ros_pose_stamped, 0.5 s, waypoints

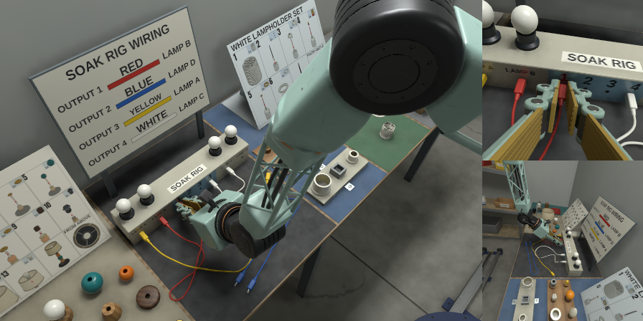R 885 402 53, 78 1 -62, 1 -100 -1, 12. Base. Camera 374 679 944, 46 -44 -78, -69 -72 0
pose: {position: {x: 0.8847, y: 0.4022, z: 0.0528}, orientation: {x: -0.900, y: -0.001, z: -0.435, w: 0.004}}
gripper: {position: 0.0115}
base: {forward: 0.0000, left: 0.0000, turn_left: 0.000}

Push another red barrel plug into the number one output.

pose: {position: {x: 0.8830, y: 0.4012, z: 0.0530}, orientation: {x: -0.900, y: 0.000, z: -0.435, w: 0.001}}
gripper: {position: 0.0265}
base: {forward: -0.0001, left: 0.0000, turn_left: 0.000}
